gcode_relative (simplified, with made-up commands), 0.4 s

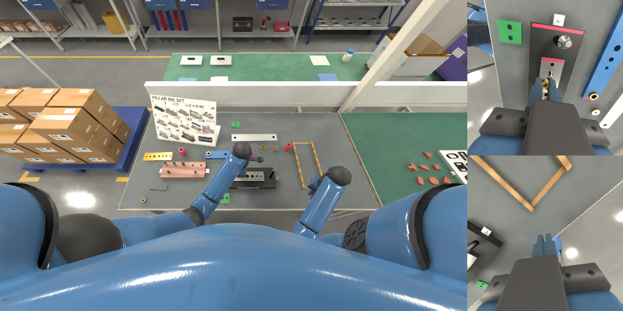R 317 -382 98, 1 0 -100, -57 -82 0, 5. L 415 -33 105, -1 0 -100, 100 -5 -1, 15. Base. Head 0 60. Camera 97 0 848, 50 0 -87, 0 -100 0

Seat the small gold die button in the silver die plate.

T1 G91 G1 X0.0 Y0.0 Z0.0 A0.0 B0.0 C0.0 S7.4
T2 G91 G1 X11.2 Y-15.5 Z-28.8 A0.0 B0.2 C2.6 S0.2
